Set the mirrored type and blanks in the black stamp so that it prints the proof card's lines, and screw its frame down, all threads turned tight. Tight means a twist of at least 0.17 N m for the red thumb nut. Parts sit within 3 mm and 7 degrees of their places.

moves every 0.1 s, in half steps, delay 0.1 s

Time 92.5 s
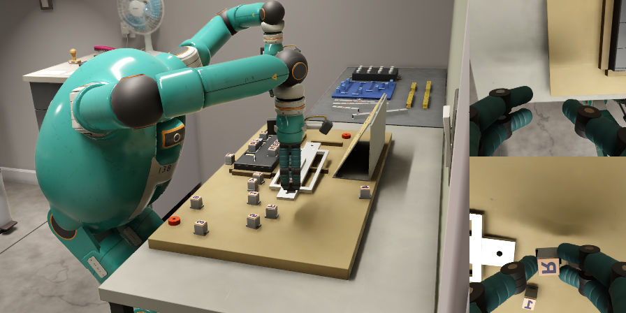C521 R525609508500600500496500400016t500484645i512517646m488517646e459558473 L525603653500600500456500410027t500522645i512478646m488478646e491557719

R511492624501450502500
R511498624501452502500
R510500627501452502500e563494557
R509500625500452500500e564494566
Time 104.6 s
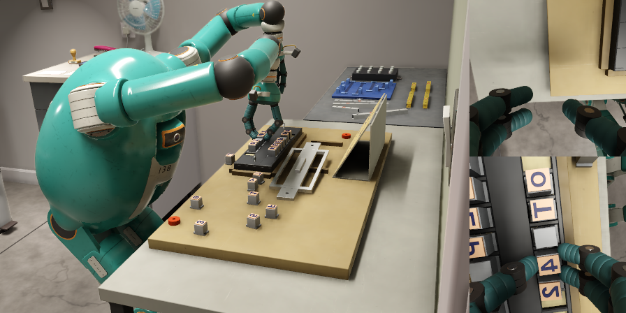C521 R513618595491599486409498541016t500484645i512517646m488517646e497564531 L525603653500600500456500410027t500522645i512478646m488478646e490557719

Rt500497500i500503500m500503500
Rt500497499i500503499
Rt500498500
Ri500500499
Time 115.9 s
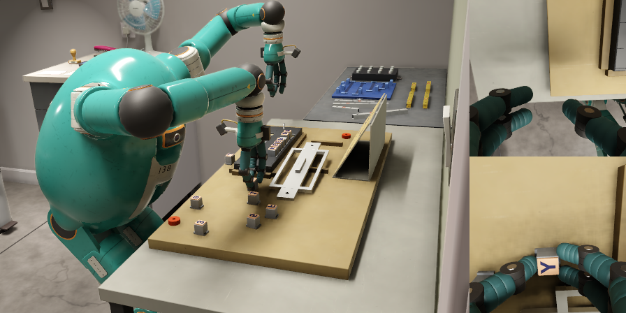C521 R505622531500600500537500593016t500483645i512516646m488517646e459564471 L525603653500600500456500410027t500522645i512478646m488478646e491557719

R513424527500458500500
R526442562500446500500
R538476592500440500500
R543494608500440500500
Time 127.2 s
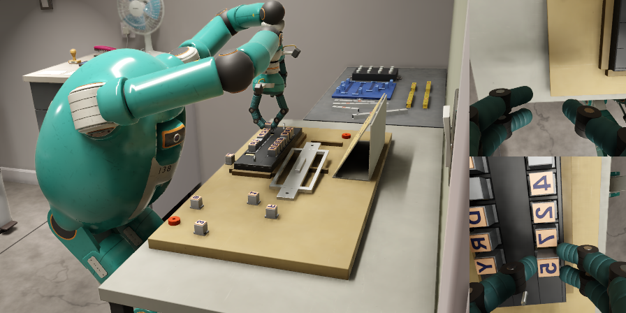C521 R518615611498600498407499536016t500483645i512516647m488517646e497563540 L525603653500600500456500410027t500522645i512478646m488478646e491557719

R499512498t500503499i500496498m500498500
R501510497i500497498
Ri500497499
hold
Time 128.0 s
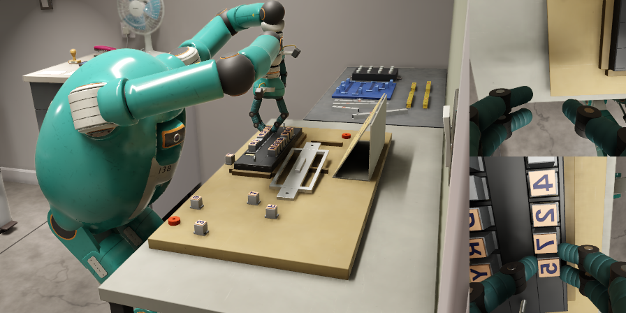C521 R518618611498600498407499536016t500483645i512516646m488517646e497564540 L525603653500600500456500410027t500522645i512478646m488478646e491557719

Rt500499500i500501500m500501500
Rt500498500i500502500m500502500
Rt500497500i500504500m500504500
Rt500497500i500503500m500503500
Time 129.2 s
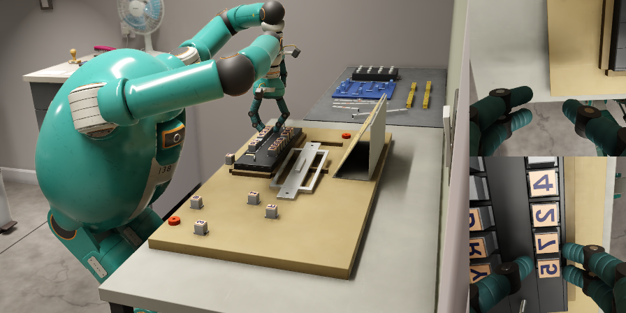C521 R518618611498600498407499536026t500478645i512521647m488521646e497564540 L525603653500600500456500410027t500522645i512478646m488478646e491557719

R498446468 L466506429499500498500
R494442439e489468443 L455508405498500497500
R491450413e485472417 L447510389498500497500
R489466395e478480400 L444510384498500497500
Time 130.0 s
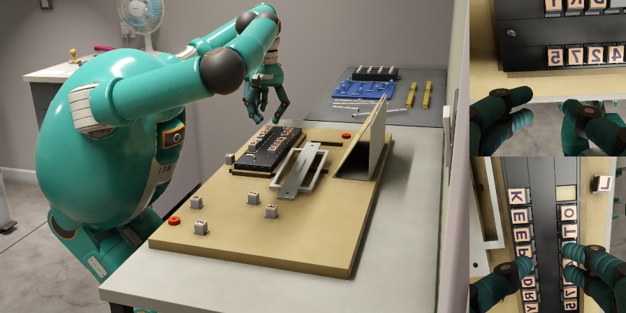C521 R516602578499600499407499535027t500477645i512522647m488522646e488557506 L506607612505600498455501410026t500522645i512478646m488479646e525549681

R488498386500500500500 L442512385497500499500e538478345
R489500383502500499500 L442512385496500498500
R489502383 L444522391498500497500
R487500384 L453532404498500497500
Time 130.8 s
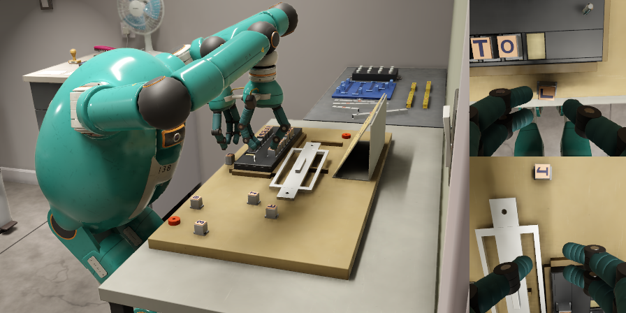C521 R512602531500600500406500534027t500477645i512522647m488522646e465562475 L489617576508600497456501410026t500522645i512478646m488479646e531548635

R493504431
R497510459
R501508483
hold
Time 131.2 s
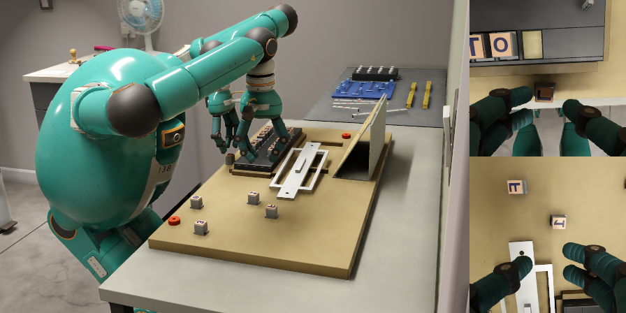C521 R510603515500600500406500534027t500477645i512522647m488522646e455563469 L489618576508600496456500410026t500522645i512478646m488479646e531548635

hold
hold
Rt500497501i500503501m500503501
Rt500485505i500515504m500515504
Rt500467505i500534504m500531504
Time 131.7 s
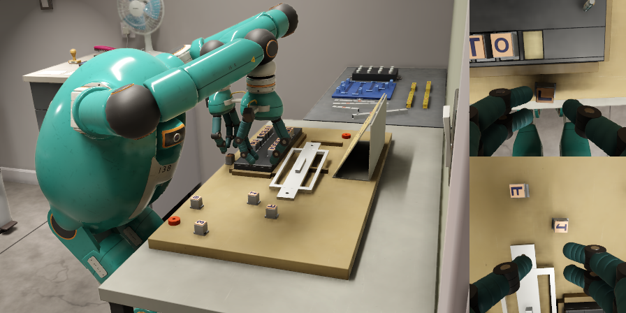C521 R510603515500600500406500534031t500476646i512523647m488523647e454563468 L489618576508600496456500410026t500522645i512478646m488479646e531548635

Rt500455499i500540500m500544500
Ri500537496
Rt500479495i500523495m500524495
Rt500489497m500511497
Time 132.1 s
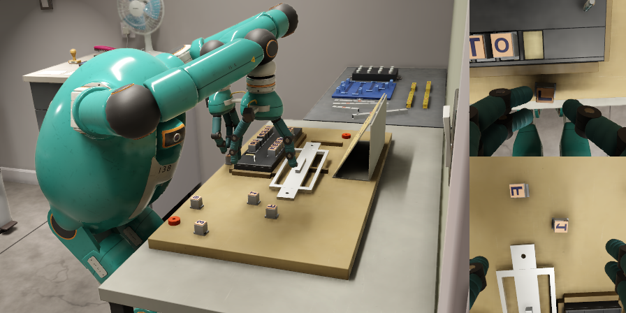C521 R510603515500600500406500534118t500431647i512567649m488566649e454563468 L489618576508600496456500410026t500522645i512478646m488479646e531548635

hold
hold
Rt500501500 L504514502
Rt500501500 L507530503
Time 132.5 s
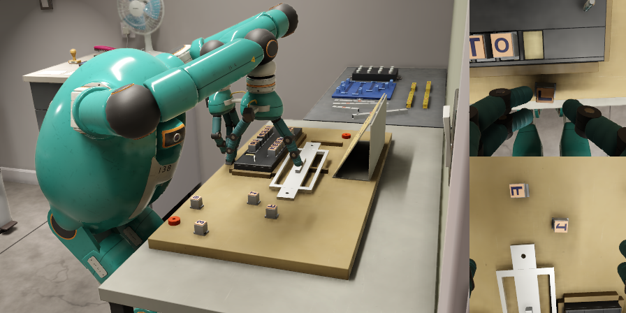C521 R510603515500600500406500534126t500424645i512573647m488574647e454563468 L489618576508600496456500410026t500522645i512478646m488479646e531548635

R500502500 L506532501
L503522501
L502512499
L500504500
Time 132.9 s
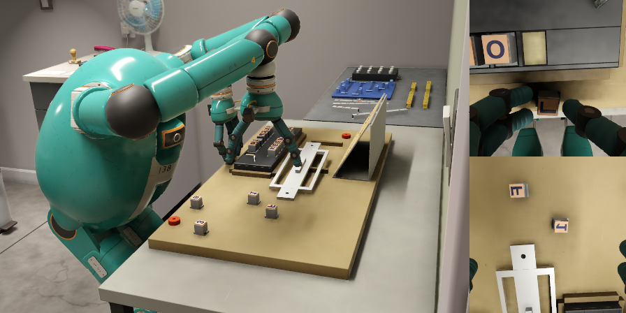C521 R510603515500600500406500534126t500425646i512573646m488574647e454563468 L490624576508600496456500410026t500522645i512478646m488479646e532551635

hold
hold
L500500500499500498500t500496500i500504500m500504500
L500502500t500495500
Li500504500m500504500
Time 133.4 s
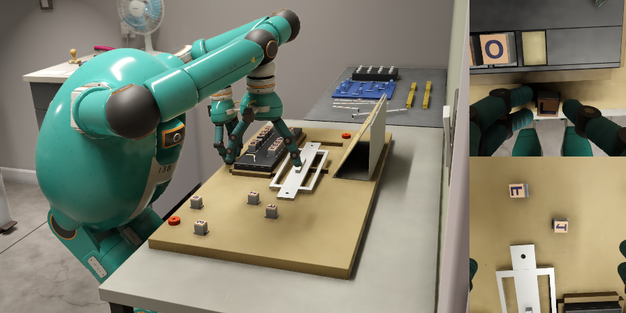C521 R510603515500600500406500534126t500425646i512573646m488574647e454563468 L490624576508600496456500410025t500522645i512479646m488480646e532552635

Li500501500m500501500
Lt500496498i500503499m500503499
hold
Rt500504500i500495500m500496500 L500498500500498500500t500496499m500503499
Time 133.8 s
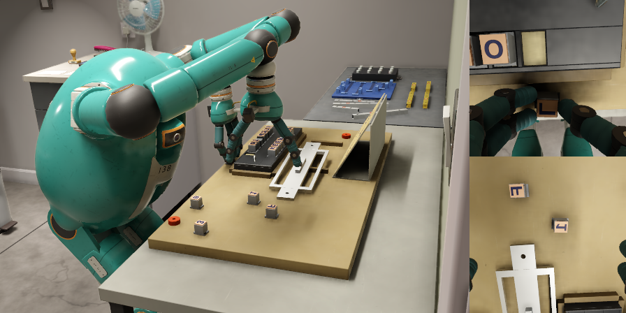C521 R510603515500600500406500534126t500425646i512573646m488574647e454563468 L490625576508600496456500410018t500517645i512482646m488483646e532552635

Rt500512500i500488500m500488500 L500486500500492500500m500503499
Rt500512500i500488500 L500472500501482502500
Rt500510500i500489500m500490500 L502462499499452503500
Rt500507500i500489500m500490500 L505460497499422506500m500504499e485464507
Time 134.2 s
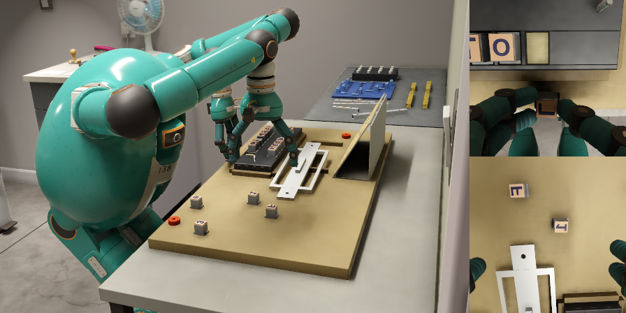C521 R510603515500600500406500534111t500435646i512563647m488564647e454563468 L490622576508600497462500408016t500516645i512483646m488483646e532550635

Rt500506500i500488500m500489500 L511460495499404506500e482458509
Rt500505500i500489500m500490500 L518464495499398503500
Rt500506499i500489497m500490499 L529472493501396502500
Rt500507499i500495500m500490497 L538484489501396502500
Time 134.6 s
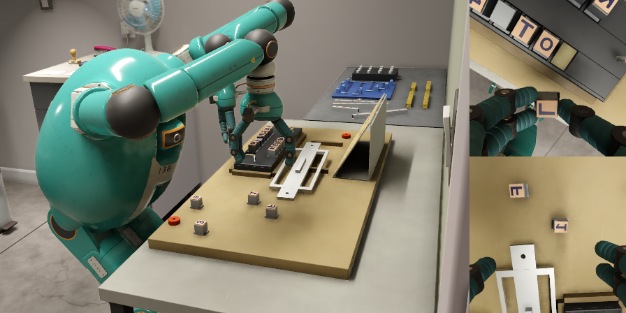C521 R510603515500600500406500534088t500444646i512548647m488551647e454563468 L493613575506600502535499406016t500517645i512483646m488483646e528541637

Rt500508500i500496498m500496500 L541494490502398499500e490482499
Rt500509498m500496498 L538498489502408496500e489480498
Rt500499501i500497499m500497499 L528504492501432497500e492488495
Rt500500501i500496499m500495498 L516508495502458499500
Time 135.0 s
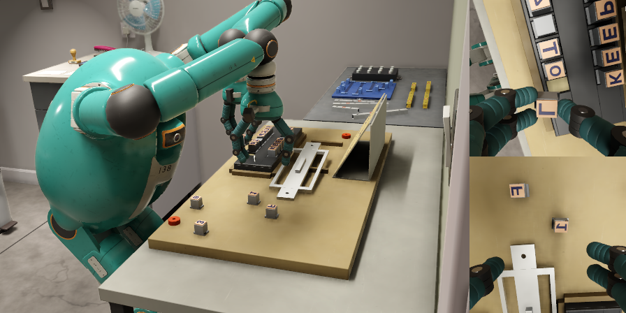C521 R510603515500600500406500534072t500454645i512542645m488543645e454563468 L501611573505600507587499451016t500517645i512483646m488483646e526538637

Rt500503499i500500499m500500499 L508506497500478500500
Ri500501500m500501500
Rt500502499 L501500502499500498500
Rt500502498
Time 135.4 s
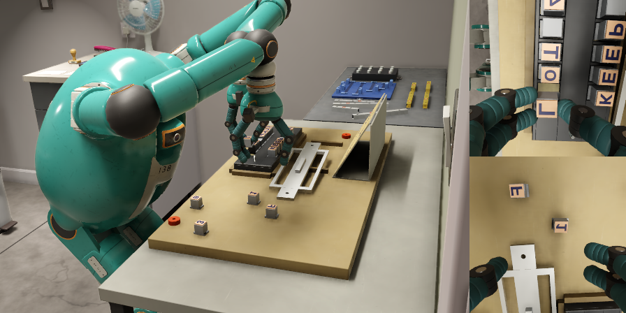C521 R510603515500600500406500534069t500455645i512541644m488541644e454563468 L503612573504600508593499464016t500517645i512483646m488483646e526538637

Rt500501499
Rt500501499
L502508499501502502500
L503516501
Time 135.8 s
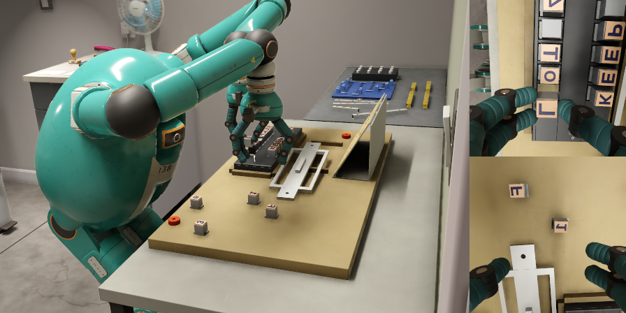C521 R510603515500600500406500534068t500457643i512542644m488542644e454563468 L503612573504600508593499464016t500517645i512483646m488483646e526538637

L504520502499502503500
L503518501
L503516501
L500516500500502500500
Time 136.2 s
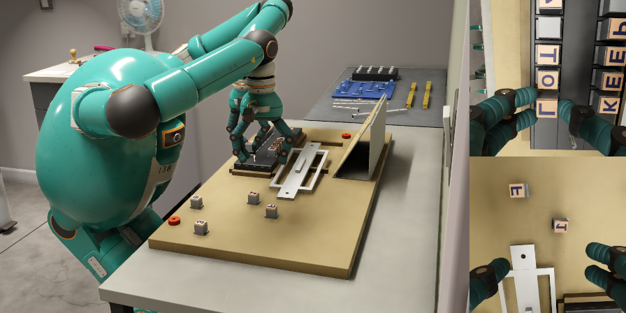C521 R510603515500600500406500534068t500457643i512542644m488542644e454563468 L503616573503600507593500463016t500517645i512483646m488483646e528540637

L500512500
L500508500
L500504500
hold
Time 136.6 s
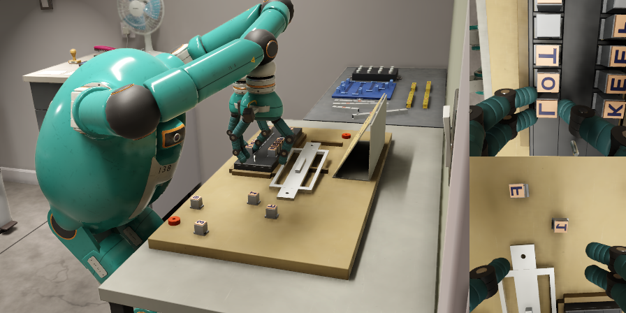C521 R510603515500600500406500534068t500457643i512542644m488542644e454563468 L503619573503600507592500462016t500517645i512483646m488483646e528541636

hold
Lt500499500m500502500
Lt500499500i500501500m500501500
Lt500501500i500498500m500498500
Lt500503500i500497500m500497500
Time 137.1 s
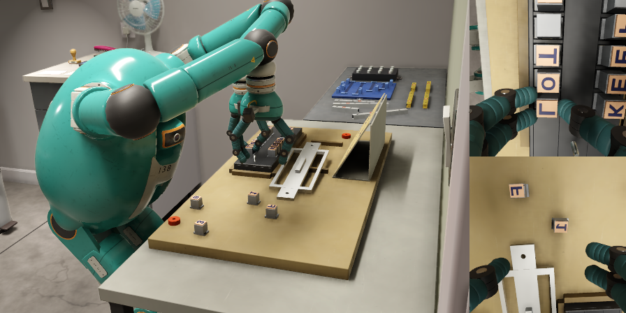C521 R510603515500600500406500534068t500457643i512542644m488542644e454563468 L503619573503600507592500462017t500517646i512483646m488483647e528541636

Li500496500m500497500
Lt500503500i500498500
Lt500503500
Lm500499500
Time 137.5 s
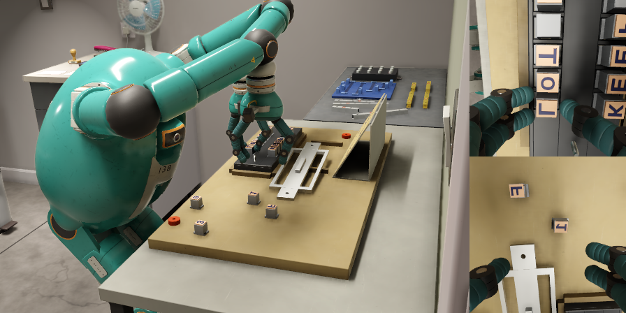C521 R510603515500600500406500534068t500457643i512542644m488542644e454563468 L503619573503600507592500462024t500520646i512479646m488480647e528541636

hold
Lm500499500
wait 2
L500482500
L504462502498500501500
L523450506492498503500
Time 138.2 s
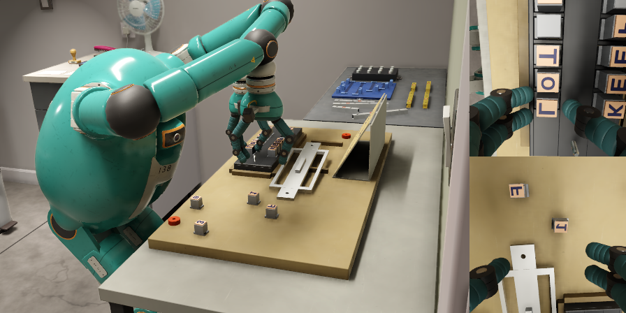C521 R510603515500600500406500534068t500457643i512542644m488542644e454563468 L503618573503600508592500462026t500522646i512479646m488479647e528541636

L544450512491498504500
L550468515491498504500
L544488512
L527500504497500502500
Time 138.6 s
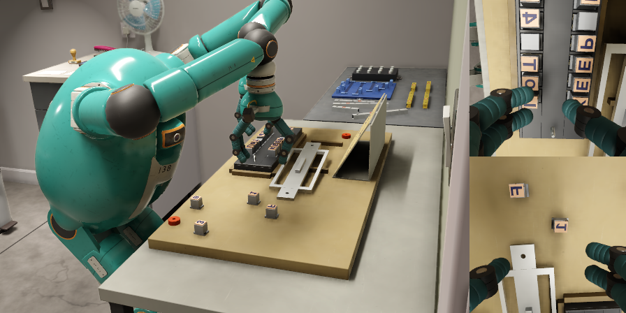C521 R510603515500600500406500534068t500457643i512542644m488542644e454563468 L511608575501600501593500463026t500522646i512479646m488479647e528540646

hold
L500500500
hold
hold
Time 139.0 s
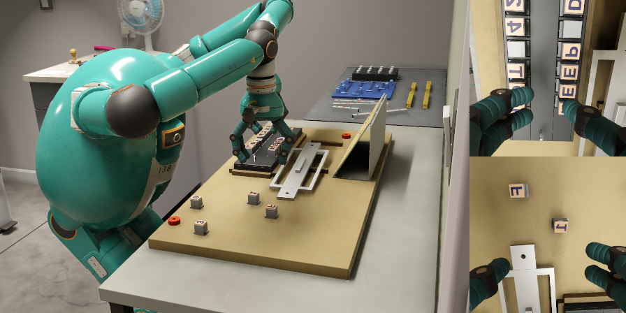C521 R510603515500600500406500534068t500457643i512542644m488542644e454563468 L514608576499600500593500463026t500522646i512479646m488479647e529541649

hold
Lt500503501i500497502m500497501
Lt500515504i500484504m500485503
Lt500533505i500471504m500466504
Lt500541501i500457500m500459501
Lt500536497i500461497m500462497
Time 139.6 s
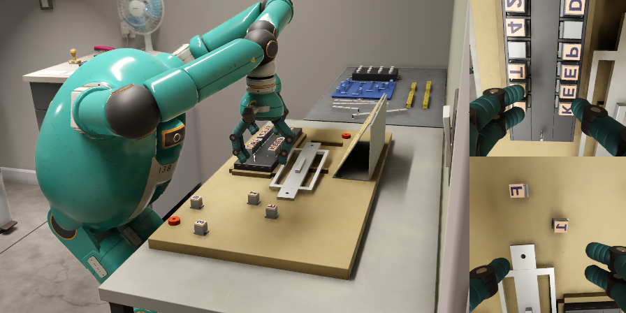C521 R510603515500600500406500534068t500457643i512542644m488542644e454563468 L514608576500600500593500463069t500544651i512459651m488457651e529541649

Lm500477495
Lt500513496
Li500496498
hold
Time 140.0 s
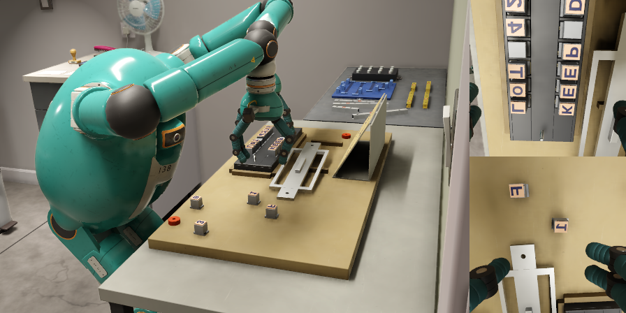C521 R510603515500600500406500534068t500457643i512542644m488542644e454563468 L514608576500600500593500463126t500573647i512427648m488428647e529541649

R506504501t500505495i500492489m500492489 L500490500t500492499i500508499m500508500
R514514503502500499500t500510489i500489486m500490486 L500472500t500488500i500512500m500512500
R527532509503500498500t500510491i500498498m500498498 L503444501502500499500t500489500i500511500m500512500
R539550513505500497500t500503498i500502503m500502503 L508416502t500491500i500511500m500511500e478462507
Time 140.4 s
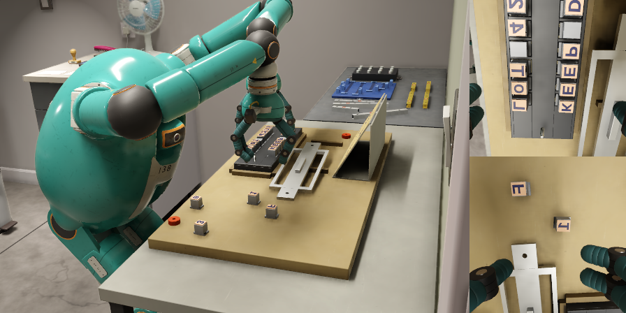C521 R512604515500600500406500534055t500462639i512534636m488534636e455564469 L514605576500600500593500463117t500568646i512434647m488434647e529540649

R546564516505500497500t500497500i500498496m500498496 L528402506502498499500t500493500i500511500m500511500
R542570513505500497500t500498498i500496493m500496493 L551402512t500494500i500511500m500511500
R532564508t500501495m500497494 L577430519503498498500t500494500i500511500m500511500
R515550505502500496500t500502499i500501501m500501501 L599470524t500493499i500511496m500511495
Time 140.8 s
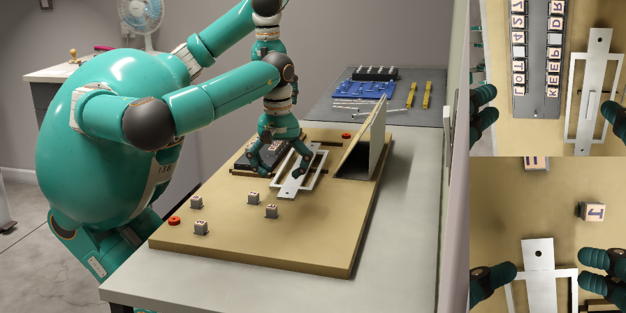C521 R522619519502600505406500534050t500465634i512532632m488532632e462572471 L522584578500600501593500464091t500557646i512449647m488449647e524533652

R504530502t500503499i500500501m500499501 L601520523503498498500t500492499i500511492m500512491
R500512500t500501498i500499499m500499499 L584566520503498498500t500492500i500513486m500513485
Rt500500501 L559598514t500491497i500508489m500505493
Rt500499500 L539614508502498496500t500491493m500504493e522542508
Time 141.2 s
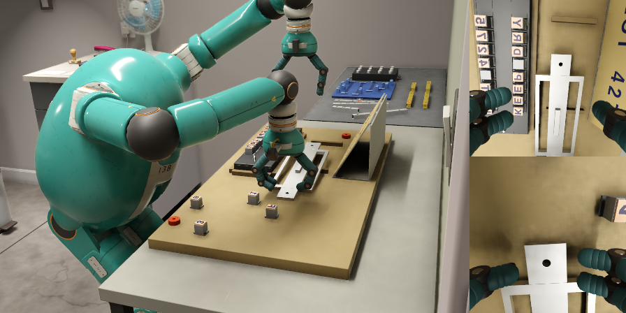C521 R523624519503600505406501534047t500467631i512532632m488531632e461574471 L539588582501600503594500465069t500549645i512463639m488464638e528538654

Rt500501499 L522616505t500491490i500502496m500502496e518538502
Rt500501498m500501500 L511612502502498499500t500493491
L506594501502500499500t500496494
L503570501t500497495
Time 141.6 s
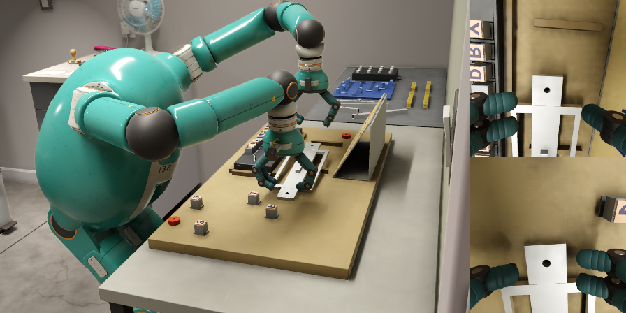C521 R523624519503600505406501534046t500468630i512531631m488531631e461574471 L545615584502600505594500466051t500536635i512468631m488469631e533550654

L500540500t500497495
L499516498t500498500i500501500m500501500
Li500502500m500502500
L500500500500498500500t500499499i500500501m500500501
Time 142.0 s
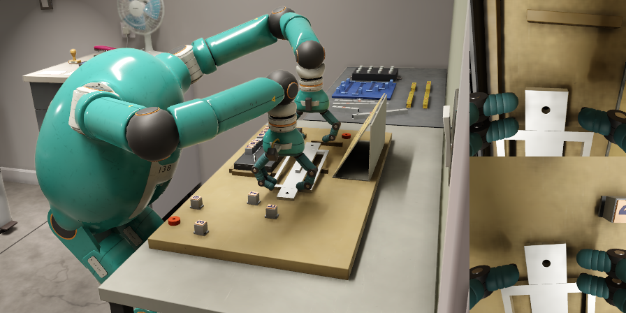C521 R523624519503600505406501534046t500468630i512531631m488532631e461574471 L545623584503600505594499466048t500534631i512469630m488469630e534552654

Lt500499498i500499500m500499500
Li500499500m500499500
R502506499501500502500 L500504500503500501500t500500499
R503516501 L497510499504500502500
